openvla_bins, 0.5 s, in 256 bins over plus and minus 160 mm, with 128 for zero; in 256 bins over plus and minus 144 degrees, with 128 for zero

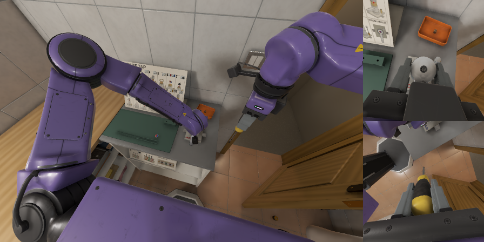R 194 1 372, 0 58 81, 55 -68 49, 30. L 81 -15 631, 17 -9 98, 97 21 -15, 47. Base. Head 14 54. Camera 661, 0 -58 -81

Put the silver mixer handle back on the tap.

128 128 128 128 128 128 55 128 130 130 128 128 128 98 128 128 128 128 128
